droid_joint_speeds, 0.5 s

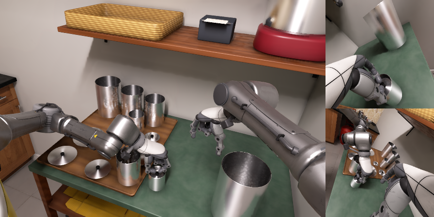R joints 94 52 -75 101 116 -56 -22, 629 -30 276, 0 0 -100, 7 100 0, 57, tips 10 1 134, 16 102 135, 7 47 80, -11 43 71. L joints 41 52 -56 129 34 -68 49, 568 115 70, 5 -4 -100, -84 53 -6, 0, tips 18 -40 123, 20 -63 124, 7 -49 68, -11 -47 60. Torso joints 748. Base. Camera 153 -344 733, 58 62 -52, 75 -66 5

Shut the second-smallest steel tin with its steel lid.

[0.00, 0.00, 0.00, 0.00, 0.00, 0.00, 0.00, 0.45, 0.000, 0.000, 0.000, 0.000, 0.000, 0.000, 0.000, 0.000, 0.000, 0.000, 0.000, 0.000, 0.00, 0.00, 0.00, 0.00, 0.00, 0.00, 0.00, 1.00, 0.000, 0.024, 0.009, -0.003, -0.026, 0.014, 0.000, 0.000, 0.000, 0.000, 0.000, 0.000, 0.000, 0.000, 0.000, 0.000]
